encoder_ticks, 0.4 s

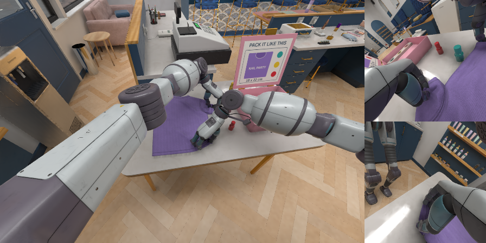R joints 78 54 -72 109 101 -68 -68, 551 -152 22, 0 0 -100, -37 93 0, 51, tips 22 23 153, 30 94 155, 6 94 155. L joints 97 -12 -81 24 109 -74 -86, 812 -242 20, 1 1 -100, 39 92 1, 8, tips 22 -46 151, 30 -73 153, 6 -77 153. Torso joints 467. Base. Head -5 50. Camera 199 -6 622, 64 -6 -77, -9 -100 0
2937,2664,1227,3284,3192,1277,1278,51,22,23,153,30,94,155,6,94,155,3150,1914,1128,2316,3284,1209,1064,8,22,-46,151,30,-73,153,6,-77,153,467,0,0,2048,1991,2618

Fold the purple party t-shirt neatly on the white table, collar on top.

2936,2672,1219,3295,3181,1296,1304,51,22,23,153,29,94,155,5,94,154,3151,1927,1128,2345,3280,1221,1095,3,22,-49,151,30,-70,153,6,-75,153,467,0,0,2048,1992,2618
